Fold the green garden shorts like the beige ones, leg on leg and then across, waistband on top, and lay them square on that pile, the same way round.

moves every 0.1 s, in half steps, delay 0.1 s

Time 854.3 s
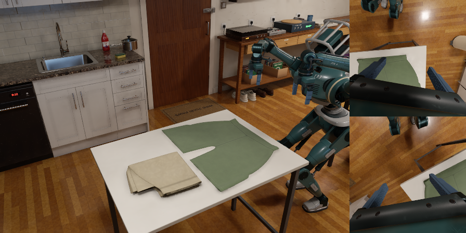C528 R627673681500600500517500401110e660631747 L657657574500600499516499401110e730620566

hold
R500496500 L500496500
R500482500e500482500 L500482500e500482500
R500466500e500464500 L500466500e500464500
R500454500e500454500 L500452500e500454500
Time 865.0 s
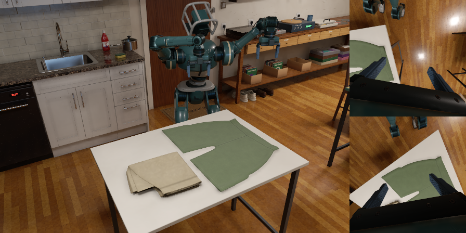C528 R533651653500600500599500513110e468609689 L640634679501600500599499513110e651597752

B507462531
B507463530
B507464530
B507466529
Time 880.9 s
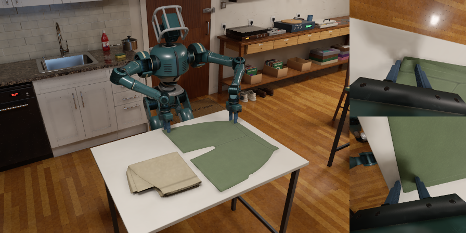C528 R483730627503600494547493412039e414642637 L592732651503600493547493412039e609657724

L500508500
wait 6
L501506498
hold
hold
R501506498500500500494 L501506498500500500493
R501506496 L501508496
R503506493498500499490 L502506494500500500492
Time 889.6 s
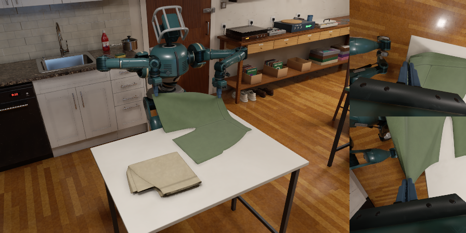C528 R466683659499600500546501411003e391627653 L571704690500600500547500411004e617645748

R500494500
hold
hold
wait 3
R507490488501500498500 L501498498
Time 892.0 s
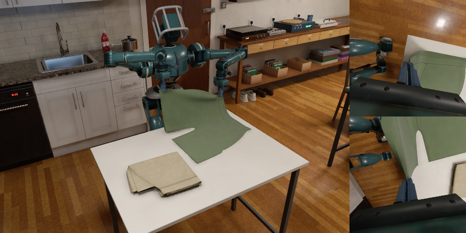C528 R479667636501600500547500412003e405619647 L574702687500600500546500411004e617644747

B529501499
B542502499
B553502499
B559502499
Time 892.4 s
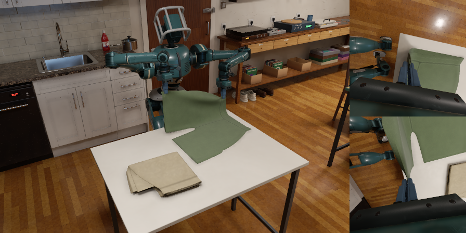C528 R484667626501600500547499411003e410619638 L579702678500600500546500411004e622644738

B561502499
B559502499
B555502499
B547502499
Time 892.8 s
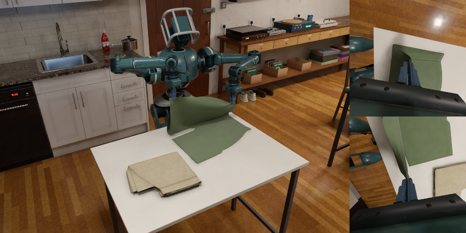C528 R496667603501600500546500411003e422619615 L591702655500600500546500411004e635644715

B536502499
B521501500
B508500500
hold
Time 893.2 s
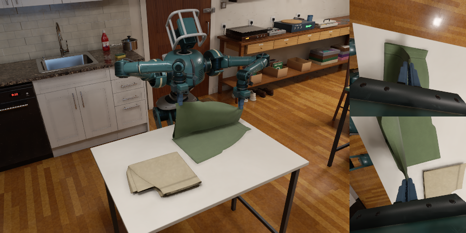C528 R504667589500600500546500411003e429619601 L599702640500600500546500411004e642644700

R497498501
hold
hold
hold
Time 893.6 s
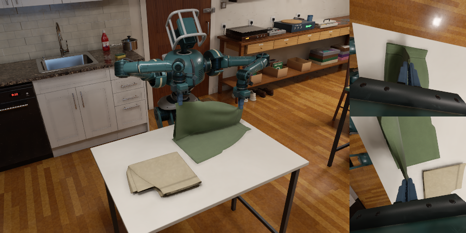C528 R504667589501600500546500411003e429619601 L598702640500600500546500411004e642644700

hold
hold
L500500500
hold
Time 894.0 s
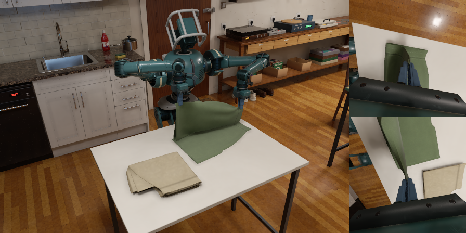C528 R504667589501600500546500411003e429619601 L598702640500600500546500411004e642644700

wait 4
R501500498
R505506493502500501500 L501502498502500501500
R508512486 L503506497506500502500
R510518478503500503500 L505510493507500503500
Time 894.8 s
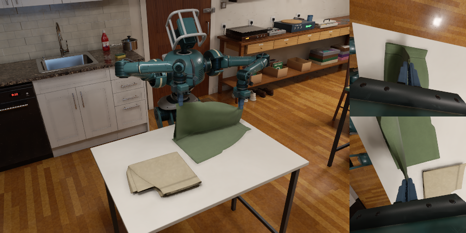C528 R504668588500600501546500411003e430619601 L598702640500600501546501411004e642644699

R513522477505500504500 L505510493507500505500
R516526474506500502500 L505512493509500505500
R517528472506500502500 L505512493509500504500
R518530470505500504500 L505514491511500504500
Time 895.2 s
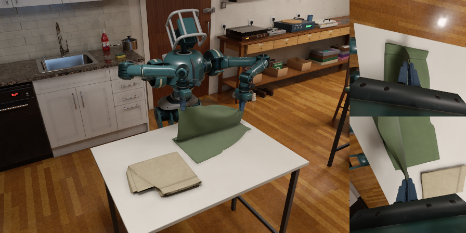C528 R507673583498600504546505411003e434621598 L600705638496600507546508411004e642645697

R518534468505498504500 L505514491512500507500
R519536467507498503500 L505516491512500507500
R519538467507500503500 L505516491512498507500
R519542467507500505500 L506518489512500507500
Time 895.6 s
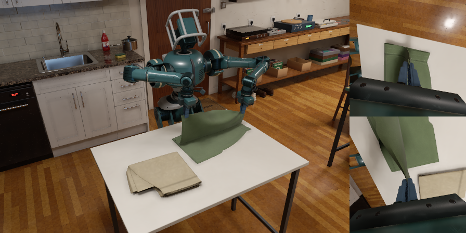C528 R512680576495599509547510412003e441623594 L601708636492598515545518413004e641647693

R519544467507500505500 L508518490514500508500
R519546467509500505500e544516487 L507518492516500508500
R519548467509500505500 L505518491516500508500
R521548467507500503500 L506518489517500506500
